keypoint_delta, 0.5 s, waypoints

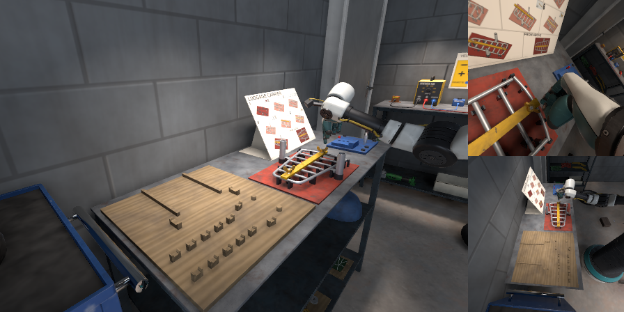R 372 304 945, 1 100 0, 22 0 97, 0, tips 21 44 80, 17 48 125, 6 43 74, -10 41 66, -22 38 60. Base. Camera 393, -1 36 93, 100 2 0

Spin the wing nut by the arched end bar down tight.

R503525496499499498498500498t500500500i500500500m500500500r500500500l500500500 B500500500
